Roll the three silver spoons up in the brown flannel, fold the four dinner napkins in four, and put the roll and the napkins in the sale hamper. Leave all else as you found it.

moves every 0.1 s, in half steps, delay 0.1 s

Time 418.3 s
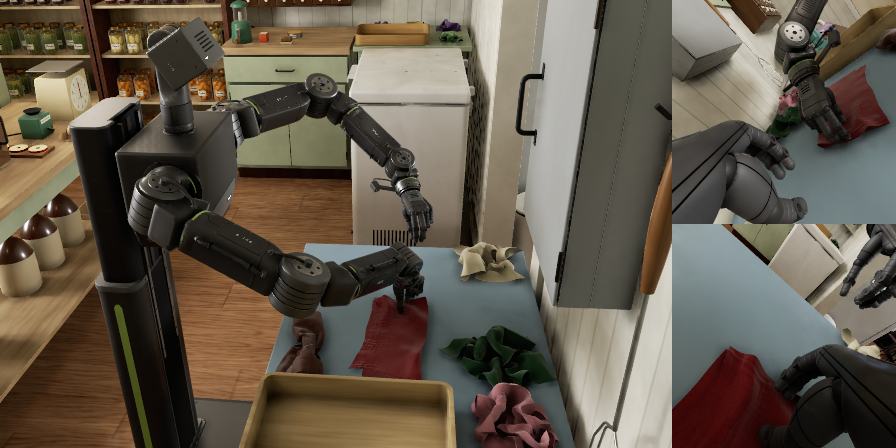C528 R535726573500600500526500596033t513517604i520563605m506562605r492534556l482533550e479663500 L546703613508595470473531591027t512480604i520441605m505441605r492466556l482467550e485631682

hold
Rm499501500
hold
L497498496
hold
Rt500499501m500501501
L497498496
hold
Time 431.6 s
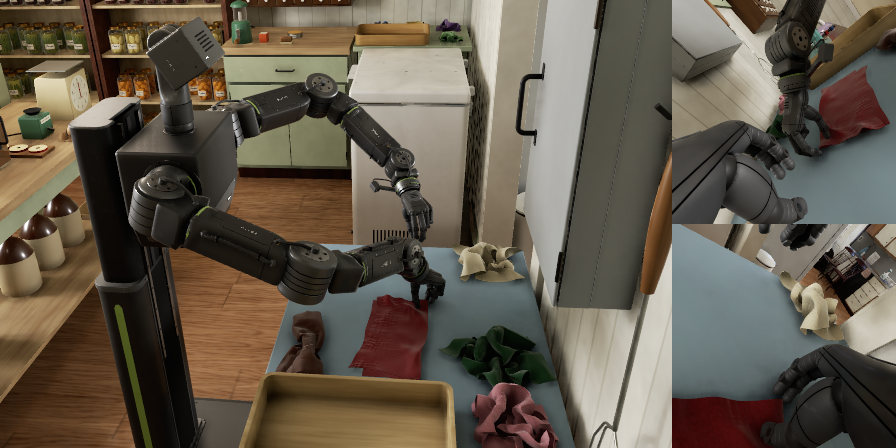C528 R548726575498600499576502565027t512520604i520559606m505559605r491534555l482532550e483660506 L546703612508595470473531591027t512480604i520441605m505441605r492466556l482467550e485631682

hold
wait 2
Rt500505500i500494500m500495500
hold
Rt500505500i500494500m500495500
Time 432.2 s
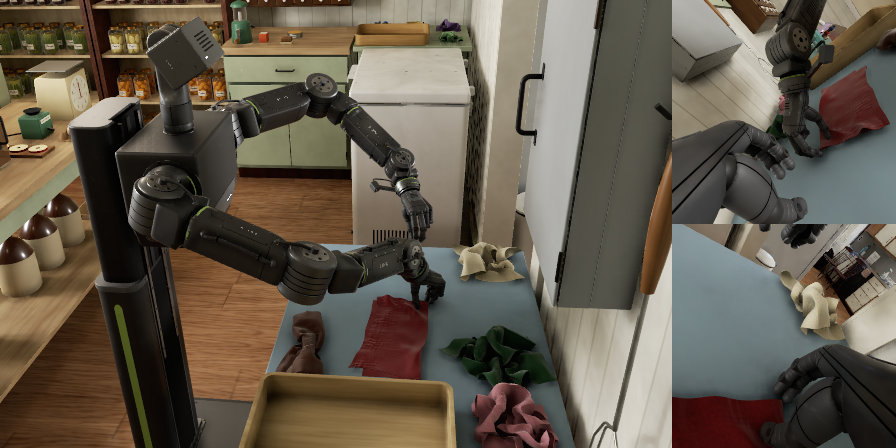C528 R548726575498600499576502565026t512520605i520558606m505558605r491534555l482532550e483660507 L546703612508595470473531591027t512480604i520441605m505441605r492466556l482467550e485631682

Rt500505500i500494500m500495500
Rt500505500i500494500m500495500
Rt500506500i500494500m500495500
Rt500507500i500493500m500495500
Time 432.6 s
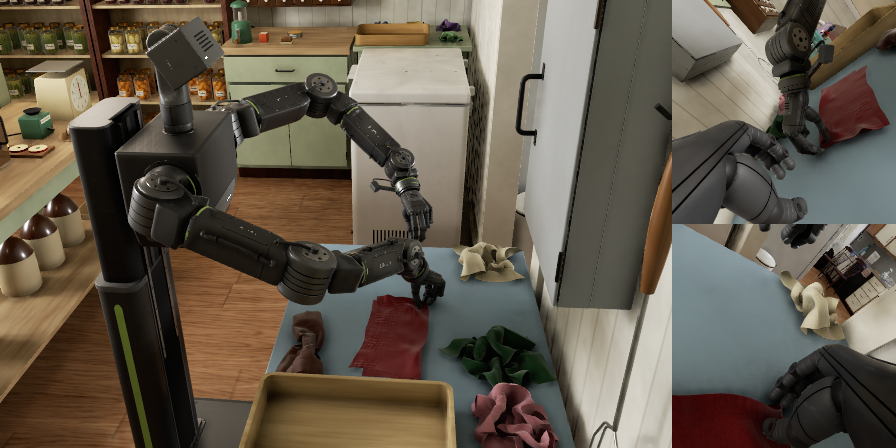C528 R548726575498600499576502565014t512524605i520550606m505552605r491534555l482532550e483660507 L546703612508595470473531591027t512480604i520441605m505441605r492466556l482467550e485631682

Rt500507500i500493500m500495500
Rt500508500i500493499m500494500
Rt501509499i499493498m500494500
Rt501504499m500494500
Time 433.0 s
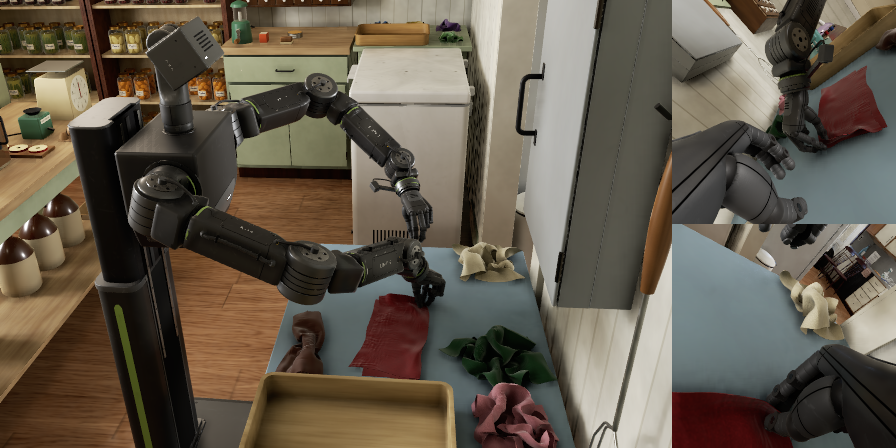C528 R548726575498600499576502565004t512528606i520542606m505547606r491534555l482532550e483660507 L546703612508595470473531591027t512480604i520441605m505441605r492466556l482467550e485631682

Rm500493499
Rt501510498m500497498
Rt501515496i498496498m499496497r500500498l501501499
Rt502519494i498494498m499495496l501500498
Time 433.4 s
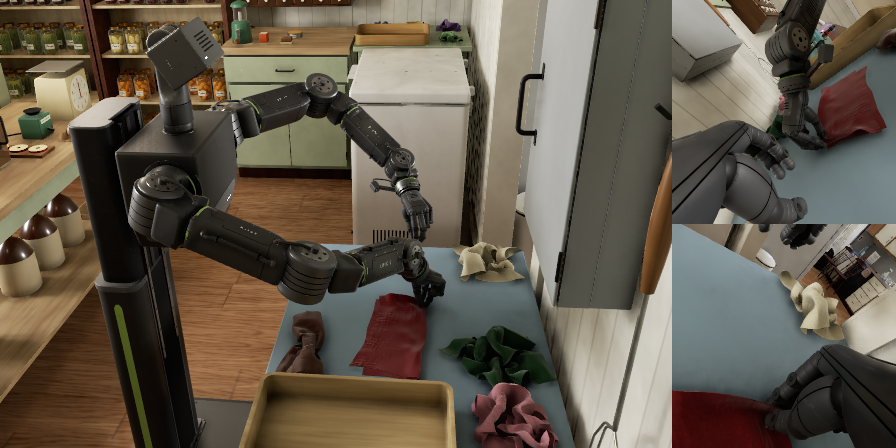C528 R548726575498600499576502565000t512529606i520540605m506542606r491534555l482532550e483660507 L546703612508595470473531591027t512480604i520441605m505441605r492466556l482467550e485631682

Rr500500498
Rr500500498l501500498
Rr500500498l501500498
Rr500500498
Rr500500498l500500498
Rr500500498l500500498
Rr500500498
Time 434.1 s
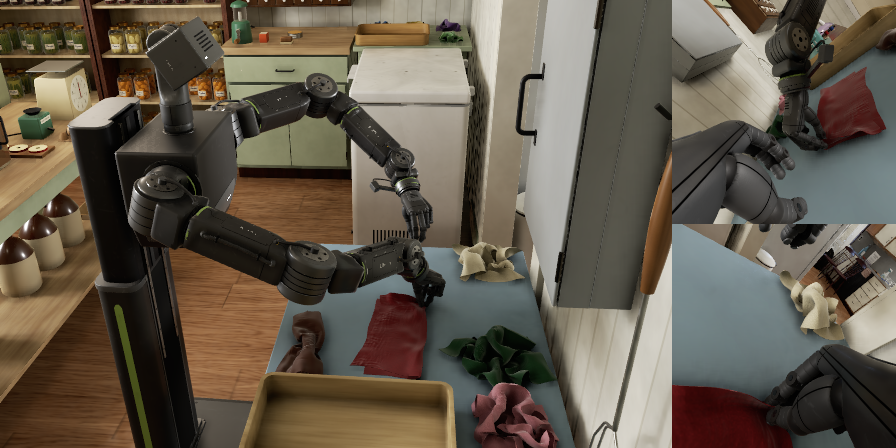C528 R548726575498600499576502565000t513532605i521540605m505542605r492534551l482533546e483660507 L546703612508595470473531591027t512480604i520441605m505441605r492466556l482467550e485631682

Rr500501498l500501498
Rt501516494r500501498 L497500496498502500500t500501500m500499500
R498498500 L497504490496508499500
R498494500r500501498l500501499 L494508483492514497500t500502500i500499500m500498500
R498488500 L491514477488522498500
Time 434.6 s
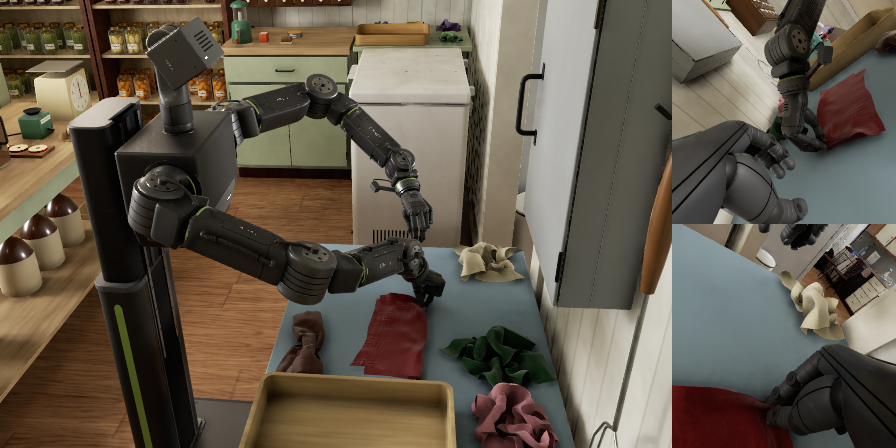C528 R548726575498600499576502565000t512532605i521540605m505542605r492535548l482534544e483660507 L546704612508595469475532591028t512481604i520441605m505440605r492466556l482467550e485631682

R498484498502500498500 L488516471483526496500t500502500i500498500m500498500
R496480499504498497500r500501499 L485520466481530496500
R496478497507494493500l500501500 L485522464481528496500t500502500i500498500m500498500
R494476497511490491500 L485524462481528496500
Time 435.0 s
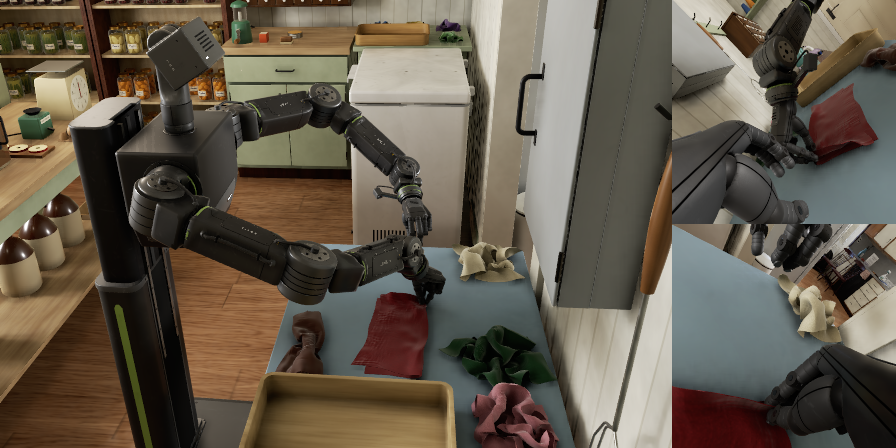C528 R548724575499600500576501565000t512533605i521540605m505542605r492536547l482535543e483660506 L544706607505592461488540591032t512483604i520439605m505438606r492466556l482467550e487637680

R493474495516488486500 L485526462482524498500
R492472497520484483500 L485526460482522498500i500499500
R491472495524482481500 L482528458484520500500
R492472497525478479500 L482532456484518500500
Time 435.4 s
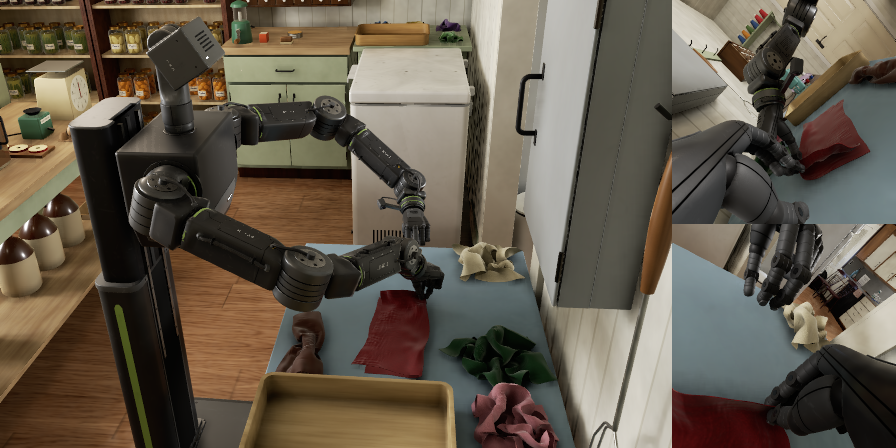C528 R547720575506600508571491570000t512533605i521540605m505542605r492536547l482535543e481660501 L542710601500588452500548588034t512484604i520437605m505437606r492466556l482467550e490644675

R489474495527478478500 L480534454484518500500
R491476495527478476500 L480536454484516500500
R491476495525478477500 L482534454484514502500t500501500
R492478497525480479500 L482534458486512502500
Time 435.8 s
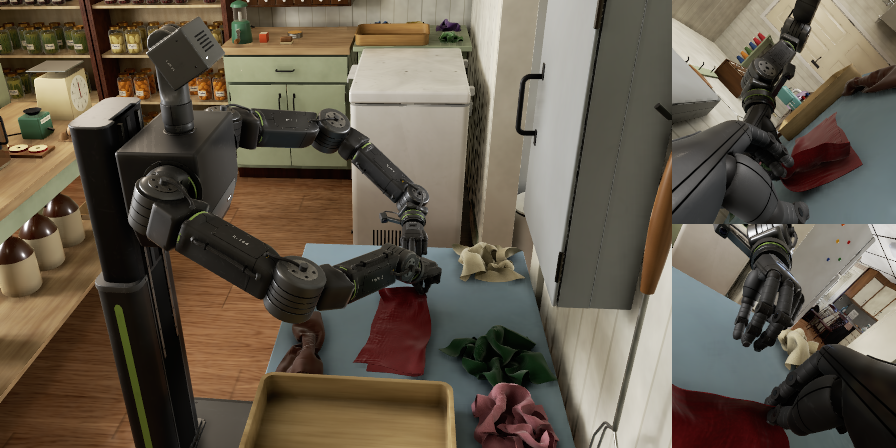C528 R546716575515596522560473575000t512533605i521540605m505542605r492536547l482535543e478662495 L540715594495583445508556583034t512484604i520437605m505437606r492466556l482467550e492651669

R494480497522482481500 L485530464488510502500
R494484497518486484500 L486524470490508501500
R496488497515490488500 L489516477
L492510487496504501500
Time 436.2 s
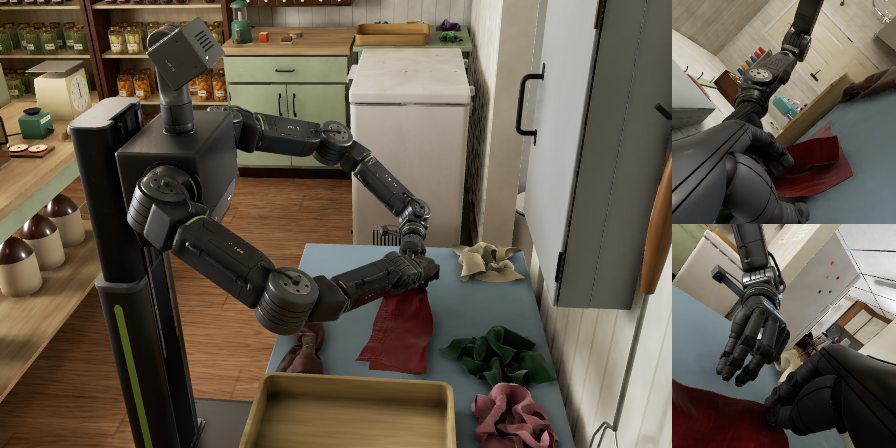C528 R546714575522591535550459577000t512533605i521539605m505542605r492536547l482535543e474665492 L538720589491579440512561579035t512485604i520437605m505437606r492466556l482467550e493658663

R496494499505496495500
R496496501502498498500
hold
hold
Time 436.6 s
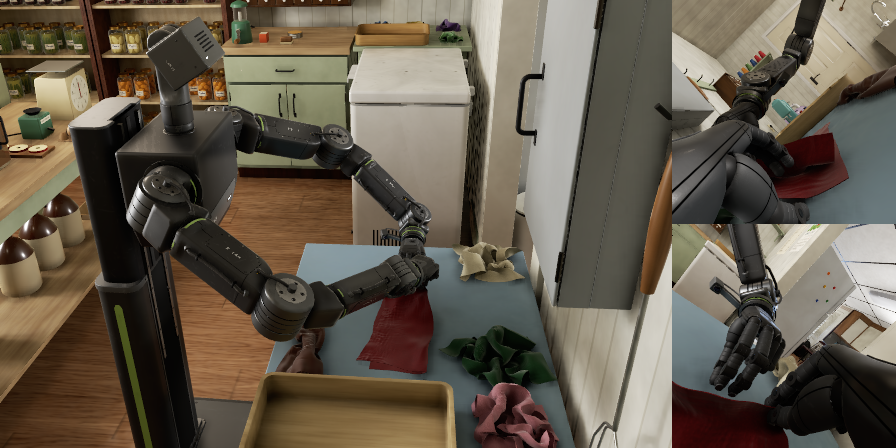C528 R546713575523590538547456576000t512533605i521539605m505542605r492536547l482535543e472668491 L537721588490579439513562578035t512485604i520437605m505437606r492466556l482467550e494660661

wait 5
R496494501 L494496501502498500500t501502500i500498500m500498500
R494488499502500498500 L492494503502496500500m500497500
R492480497504500497500e499492490 L489490506504494497500t500503500i500497500
R491474493505500495500 L487488508504492497500t500502500
R489468491505500495500 L485486508506490499500t500503500i500497500m500498500
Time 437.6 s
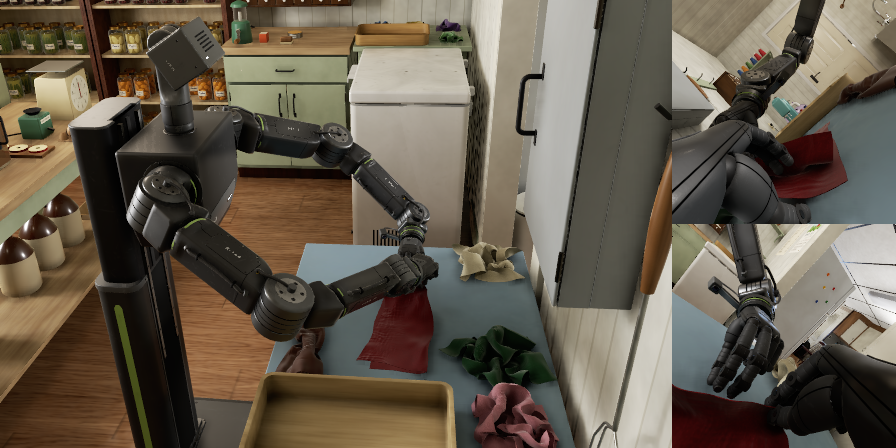C528 R545712575523589538547455576000t512533605i521539605m505542605r492536547l482535543e472668490 L536720588491579440511561578039t513486604i520435605m505435606r492466556l482467550e493659663

R489466491507500495500 L485486508506490499500
R489464491 L483486508506488499500t500503500i500497500m500497500
R489466491508500497500 L483486508506488499500
R489466493508498497500 L483486506504490499500t500502500i500498500m500497500
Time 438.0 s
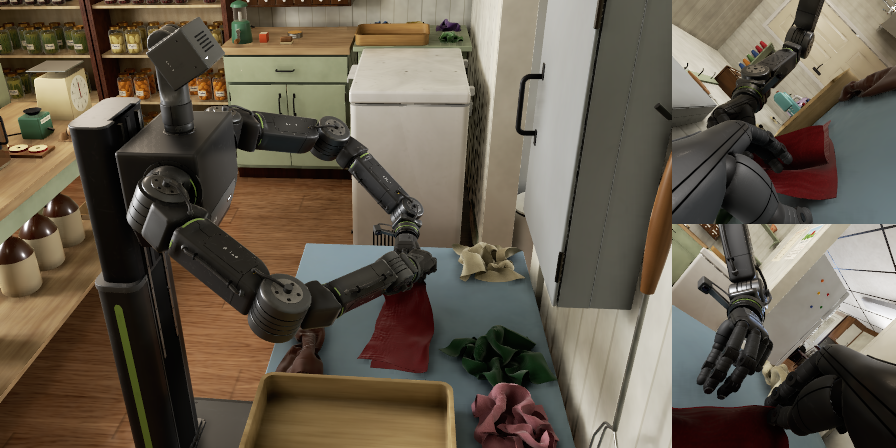C528 R544707573526588541546452575000t512533605i521539605m505542605r492536547l482535543e471666487 L535719589494581442508559581044t513489604i520432605m505432606r492466556l482467550e491656669

R489468493508498497500 L485486506504490499500t500502500i500498500
R491474493505500495500 L487488506504492499500t500503500i500497500m500497500
R493480495 L491490505504494499500t500502500i500498500
hold
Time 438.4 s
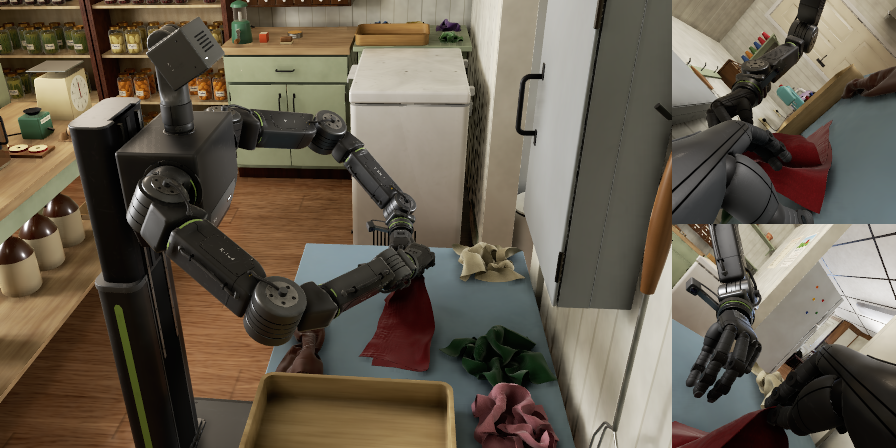C528 R543703572527586544545448573000t512533605i521539605m505542605r492536547l482535543e469666485 L533717590498582443503557582050t512492605i520430605m505429606r492466556l482467550e489653673

R496492499
hold
hold
hold
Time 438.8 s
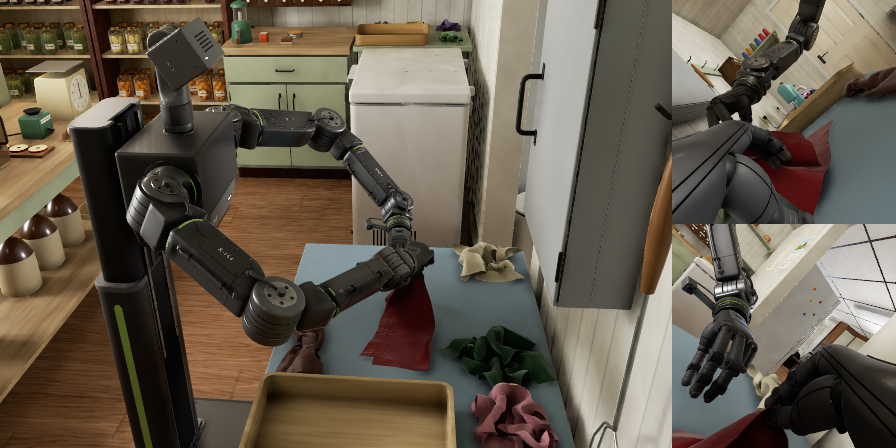C528 R543701572528585545544447573000t512533605i521539605m505542605r492536547l482535543e469665484 L532716591499583444502556583052t512493605i520429605m505428606r492466556l482467550e489652674

hold
R498498500
hold
L498500500
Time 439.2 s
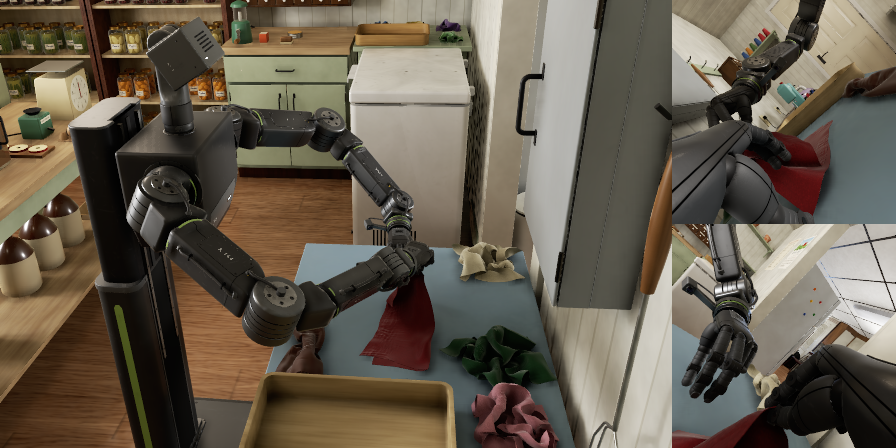C528 R543701572528585545544447573000t512533605i521539605m505542605r492536547l482535543e469665484 L532716591499583444502556583052t512493605i520429605m505428606r492466556l482467550e489652674

hold
hold
hold
hold
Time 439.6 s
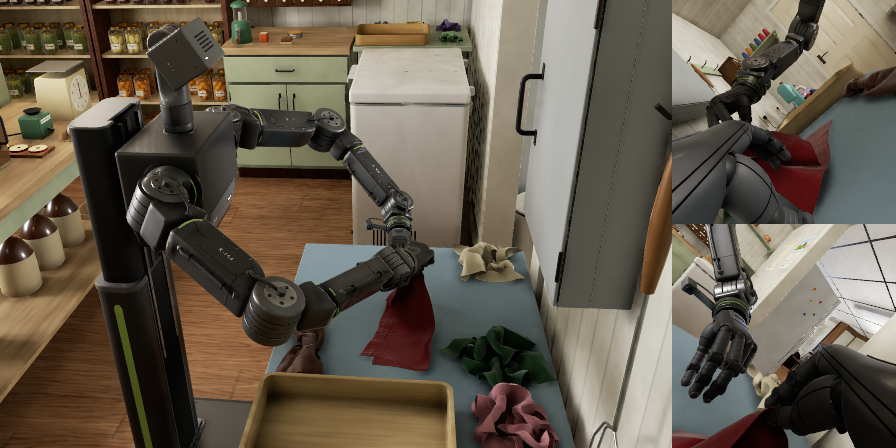C528 R543701572528585545544447573000t512533605i521539605m505542605r492536547l482535543e469665484 L532716591499583444502556583052t512493605i520429605m505428606r492466556l482467550e489653674

hold
hold
L490496499500492500500t500499500
L480494499500484500500
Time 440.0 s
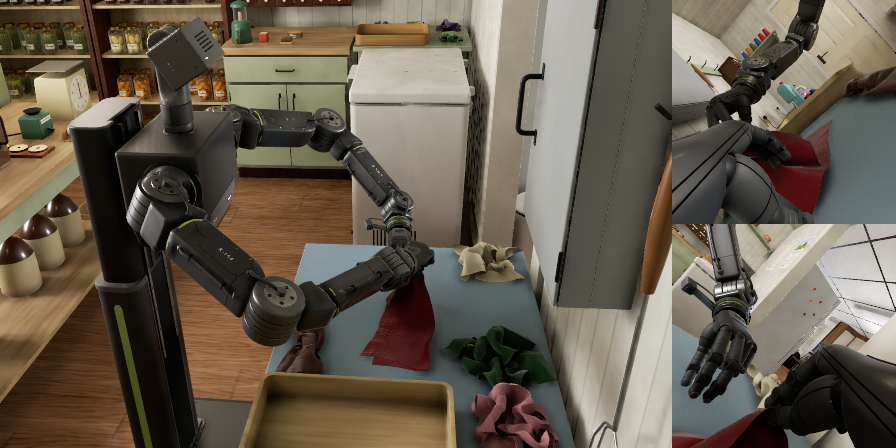C528 R543701572528585545544447573000t512533605i521539605m505542605r492536547l482535543e469665484 L532716591499583444502556583052t512493605i520429605m505428606r492466556l482467550e489653674

L467492496500474500500t500495500i500502500m500503500r500500499l500500499
L459490493500466500500t500498500m500502500r500499500
L454488490498460498500t500497500
L452488488498456498500t501492499i499504500m500504499r500500498l501500498
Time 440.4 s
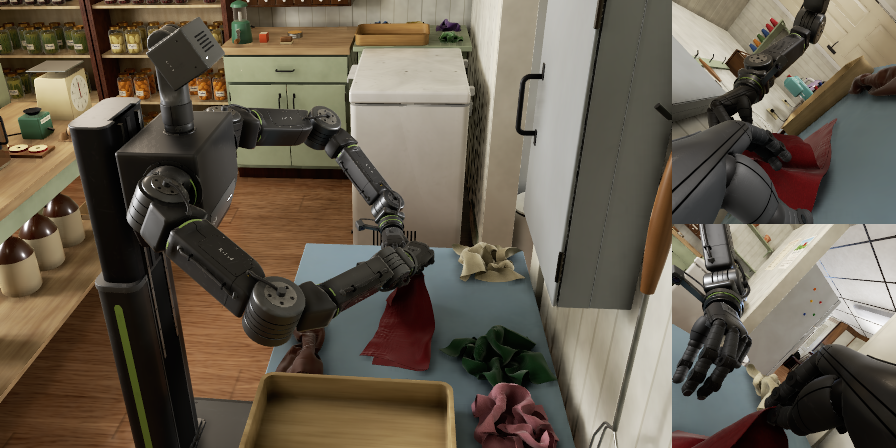C528 R543701572528585545544447573000t512533605i521539605m505542605r492536547l482535543e469665484 L529716591505583445493556583047t512490605i520430605m505430606r492466555l482467550e485653680

L454488484500452500500t500498500i500501500m500502500r500501500l501500500
L455490482500450500500t500501500i500501500
L461492481500452500500r500500501
L467496480500452500500t500502500i500501500m500501500l500500501
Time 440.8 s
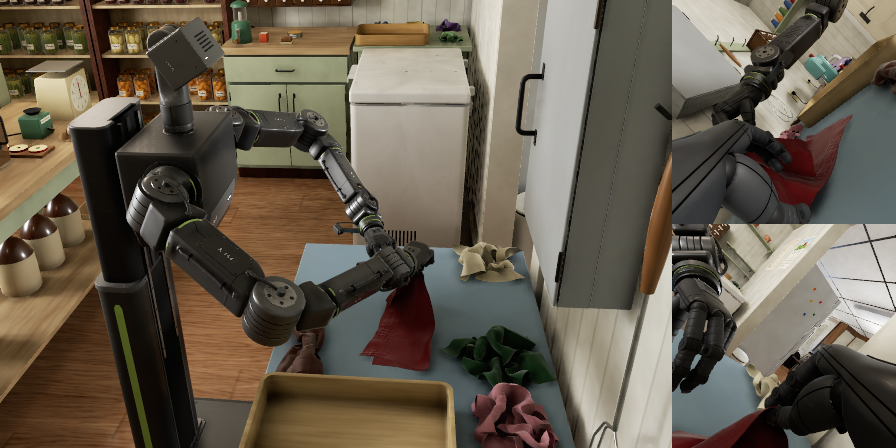C528 R543701572528585545544447573000t512533605i521539605m505542605r492536547l482535543e469665484 L523714588518583447474556578042t513487604i520432605m505432605r492467555l482467549e476658687

L477498477500454500500
L484502472500454500500
L489504463500452500500t500499500i500501500m500501500
L492508457500450500500
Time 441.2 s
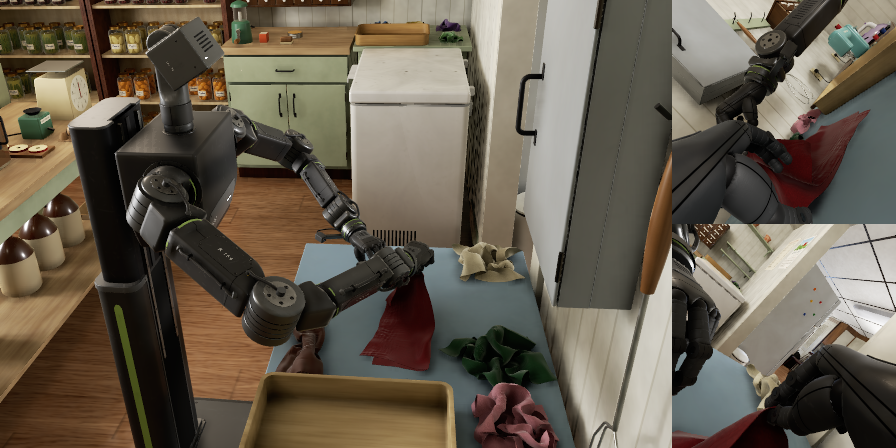C528 R543701572528585545544447573000t512533605i521539605m505542605r492536547l482535543e469665484 L519714584530583453456556570043t513489604i520433605m505433605r492466555l482467550e464674687

L492510451500450498500t500495500i500503500m500503500l500500499
L493512448500448498500t500498500i500502500m500502500l501500500
L493512446500450498500t500496500i500502500m500502500l500500499
L493514444500452500500t500499500l500500501
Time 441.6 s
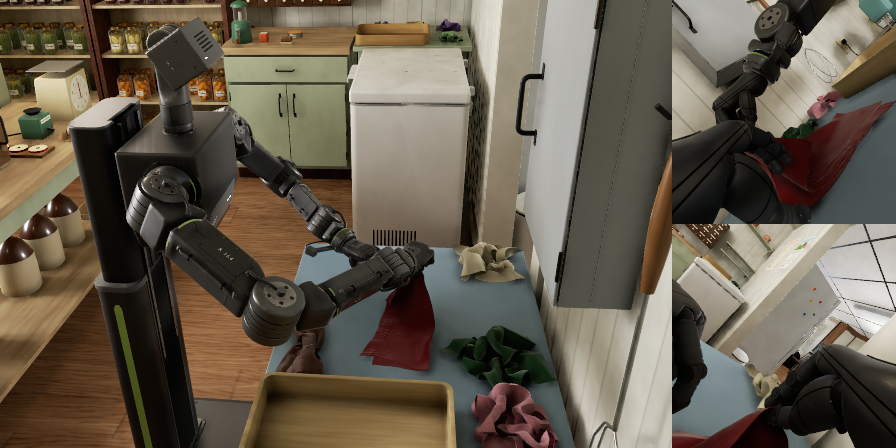C528 R543701572528585545544447573000t512533605i521539605m505542605r492536547l482535543e469665484 L518715578541583462439556557038t513486604i520435605m505435605r492466555l482467550e456691677

L493514446500456500500t500501500
L494514450500462500500t499500500i500501500m500501500
L495510458500470498500t500501500
L496510466500476498500
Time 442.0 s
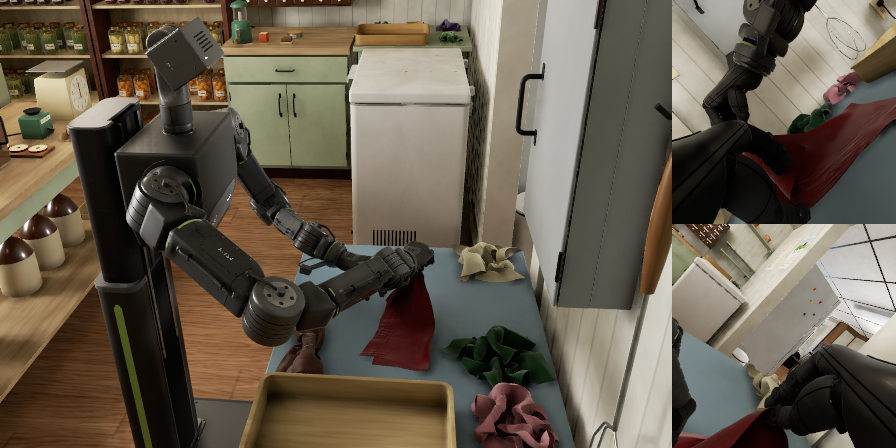C528 R543701572528585545544447573000t512533605i521539605m505542605r492536547l482535543e469665484 L518718570549583473428556541037t513485604i520436605m505436605r492466555l482467550e449703661

hold
L498502488500492500500
Lt500499500
hold
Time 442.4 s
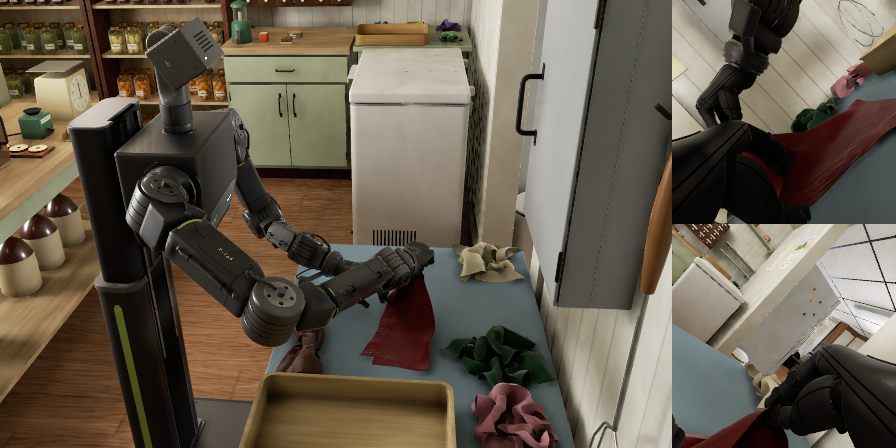C528 R543701572528585545544447573000t512533605i521539605m505542605r492536547l482535543e469665484 L517719566552583478424556533037t513486604i520436605m505437605r492466555l482467550e445707652

L498500500
hold
R498498500500498500500
R502500498500494500500 L496498499500500498500
R507502493500488500500 L496498499499502496500
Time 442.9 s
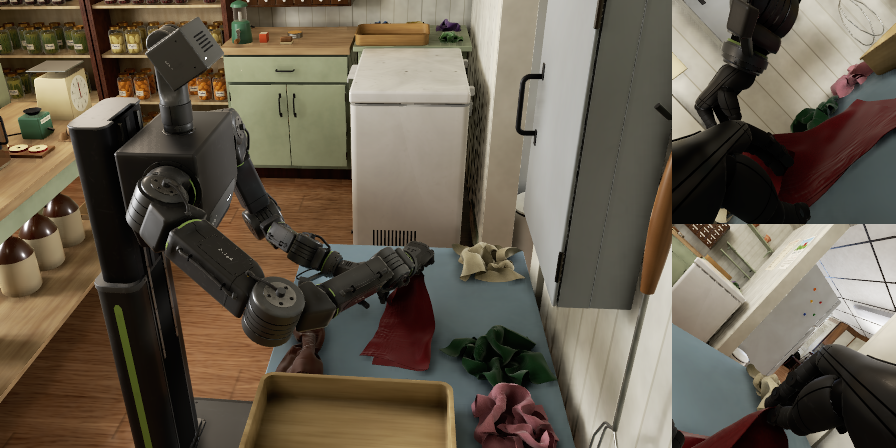C528 R543701572527585545544447573000t512533605i521539605m505542605r492536547l482535543e469665484 L517719566551583478424556533036t513485604i520436605m505437605r492466555l482467550e445707652

R513506488498480500500 L493498495497504494500
R516508486498472500500 L491500495497506492500
R520510483498466500500 L489500493495508491500
R524510481498462500500 L489500493495510491500
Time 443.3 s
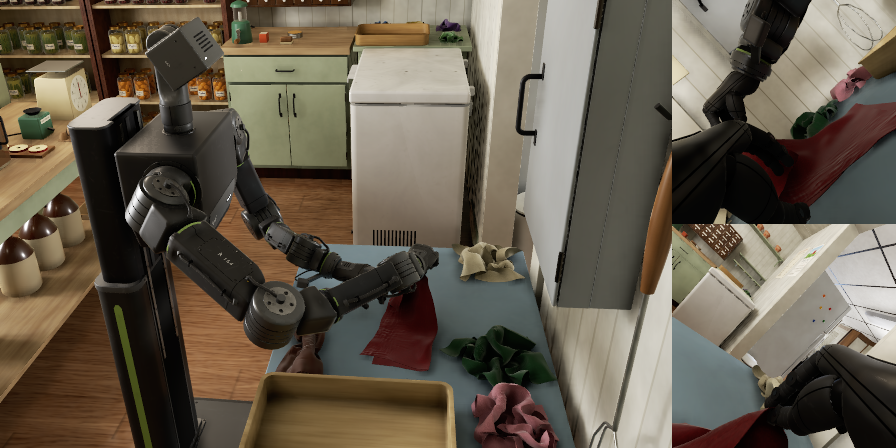C528 R545702570522586547536448577000t512533605i521539605m505542605r492536547l482535543e469669487 L517719565553581476426558534036t513485604i520436605m505437605r492466555l482467550e445708652

R526512481498460500500 L489498493495510491500
R526512481498460500500 L489498491495510491500
R524510481498462500500 L489498491495508491500
R520510483498466500500 L489498493495508491500
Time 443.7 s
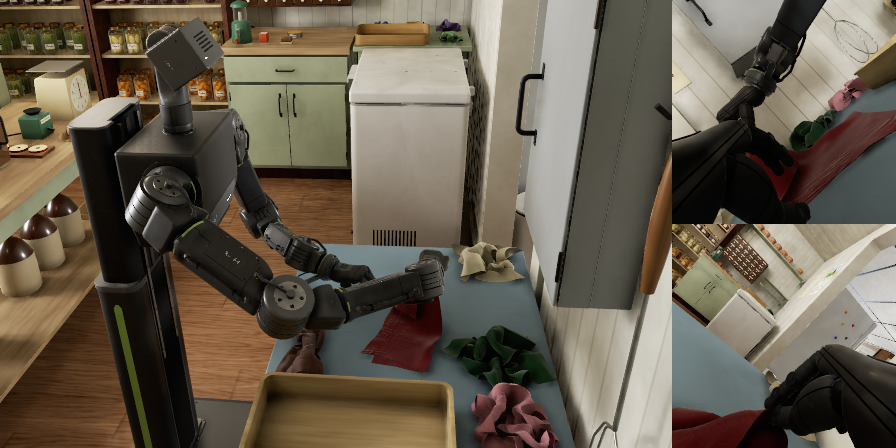C528 R549704567512586549520449584000t512533605i521539605m505542605r492536547l482535543e473671496 L515719564556578471431563536036t513485604i520436605m505437605r492466555l482467550e443707653

R516506486498470500500 L491498495495506493500
R511504489498476500500 L494498497497504494500
R505502493
L496500499500502498500
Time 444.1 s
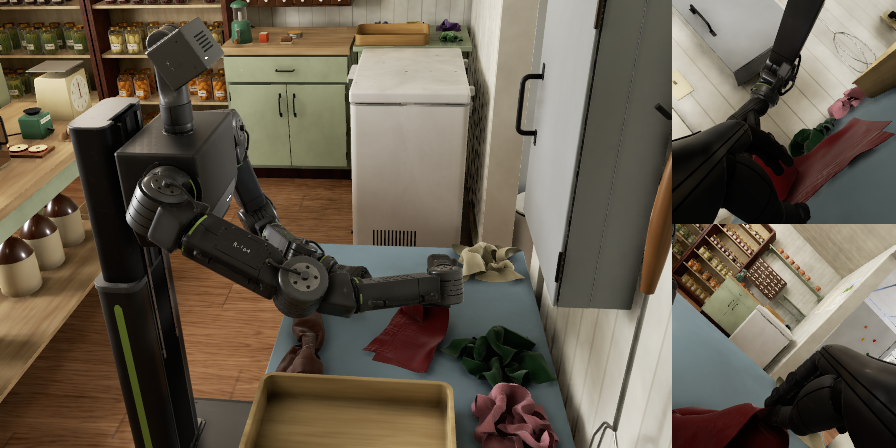C528 R551706565504586550507450586000t512533605i521539605m505543605r492536547l482535543e479668506 L514719563558575468434566536036t513485604i520436605m505437605r492466555l482467550e442708654

R500500498500498500500
hold
R498498500
hold
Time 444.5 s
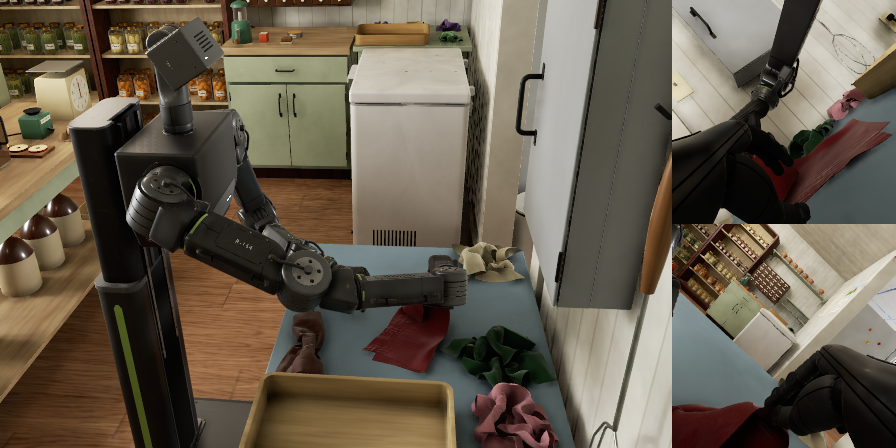C528 R552706565503586550505450586000t512533605i521539605m505543605r492536547l482535543e481667509 L514719563558575467435567537036t513485604i520436605m505437605r492466555l482467550e441708654

hold
hold
hold
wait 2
R496496501500502500500 L501494510500506500500t500501500m500499500
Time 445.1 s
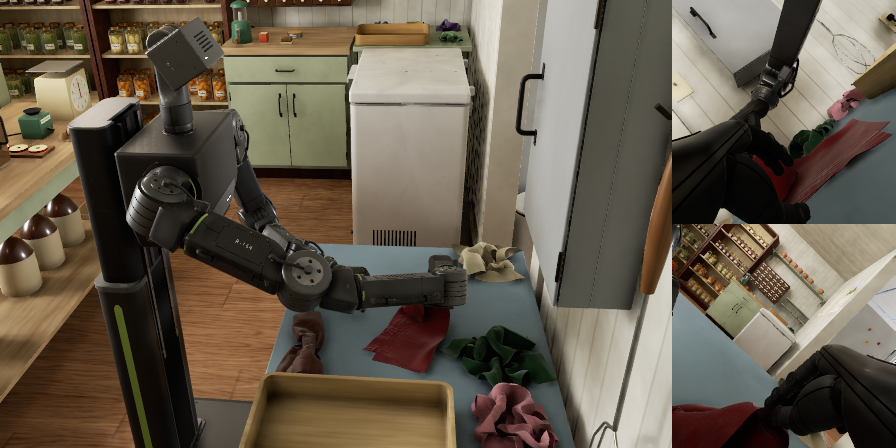C528 R552706565503586550505450586000t512533605i521539605m505543605r492536547l482535543e481667509 L514719563558575467435567537036t513485604i520436605m505437605r492466555l482467550e441708654

R494492503500504500500 L503492520500514500500i500499500
R492490503500508500500 L504486534502524502500
R493486505500510500500 L505484542503530504500t500501500m500499500
R493484505500514500500 L508482549503536504500
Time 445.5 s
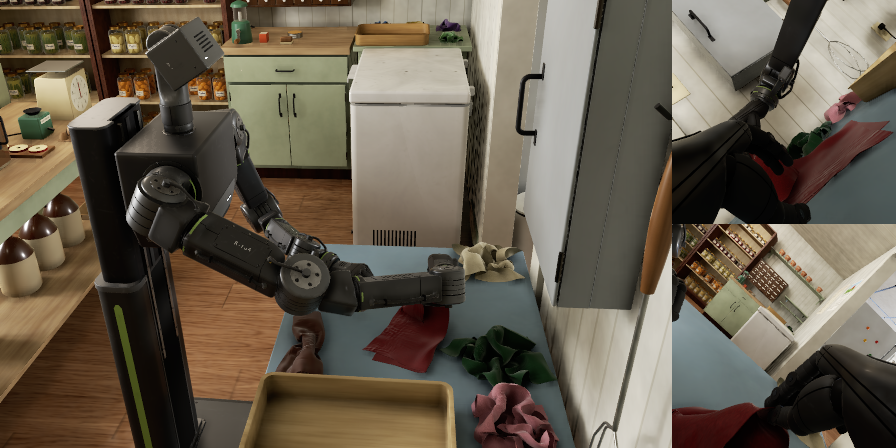C528 R551705565504586550507450586000t512533605i521539605m505543605r492536547l482535543e480667507 L515718566555575464438566542037t513486604i520436605m505436605r492466555l482467550e444706659

R491484505500516500500e483504460 L509480555503540506500
R491484505500518500500 L510482559505544505500
R489484506500520500500 L510482563505546505500t500501500i500499500m500499500
R489484508500520500500 L512484563503544504500
